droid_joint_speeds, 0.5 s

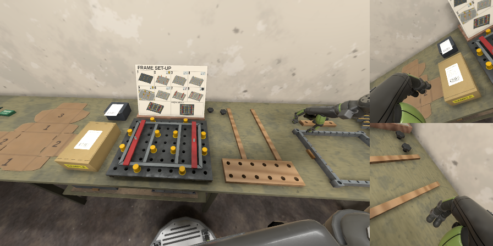R joints 73 86 -78 55 121 -60 -53, 416 -666 950, 0 0 -100, 97 23 0, 50, tips 15 15 124, 23 79 125, 6 79 125, -10 40 66, -21 39 60. L joints 74 108 -35 121 104 -86 20, 302 429 1179, 0 0 -100, -100 0 0, 96, tips 15 12 123, 21 -106 124, 4 -106 125, -13 -107 122, -28 -104 102. Torso joints 420. Base. Head -10 45. Camera 100 -15 1392, 70 -12 -71, -18 -98 0

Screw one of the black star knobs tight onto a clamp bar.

[0.00, 0.00, 0.00, 0.00, 0.00, 0.00, 0.00, 0.48, 0.000, 0.000, 0.000, 0.000, 0.000, 0.000, 0.000, 0.000, 0.000, 0.000, 0.000, 0.000, 0.000, 0.000, 0.000, 0.00, 0.00, 0.00, 0.00, 0.00, 0.00, 0.00, 0.00, 0.000, 0.000, 0.000, 0.000, 0.000, 0.000, 0.000, 0.000, 0.000, 0.000, 0.000, 0.000, 0.000, 0.000, 0.000, 0.000, -0.015, -0.029, 0.218, 0.00, 0.00]
